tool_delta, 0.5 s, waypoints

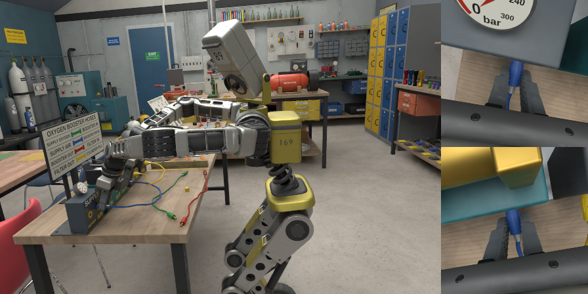R -420 456 1194, -38 93 3, 9 0 100, 18. L -438 455 974, -37 93 4, 9 0 100, 16. Base. Camera 520, -2 27 96, 100 7 0

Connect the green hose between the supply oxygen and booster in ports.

R492513455493499517512 L487503452508500480514 B499500500
